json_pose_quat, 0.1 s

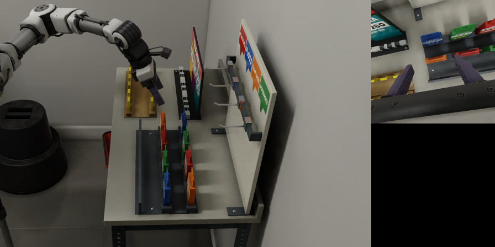R 738 106 186, 44 0 -90, 1 -100 0, 80. Base. Camera 677 -1064 971, 10 79 -61, 99 -8 6
{"arm": {"position": [0.738, 0.106, 0.186], "rotation": [0.000, 0.974, 0.004, 0.227], "gripper": 0.080}, "base": [0.000, 0.000, 0.000]}

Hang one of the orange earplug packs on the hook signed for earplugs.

{"arm": {"position": [0.723, 0.106, 0.145], "rotation": [0.002, 0.976, 0.000, 0.218]}}
